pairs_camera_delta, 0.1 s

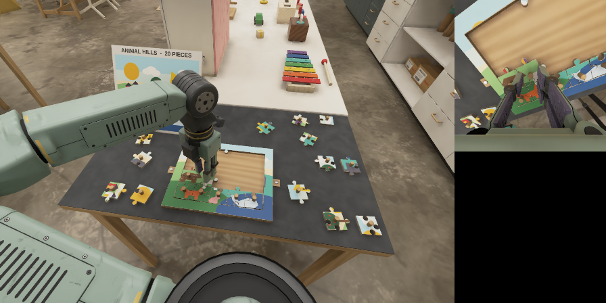R -63 52 586, -1 66 75, 82 43 -37, 26. Base. Camera 529, 0 -66 -75

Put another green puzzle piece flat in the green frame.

position x=+18 y=-18 z=-7 | base forward=+0 left=+0 turn_left=+0.0
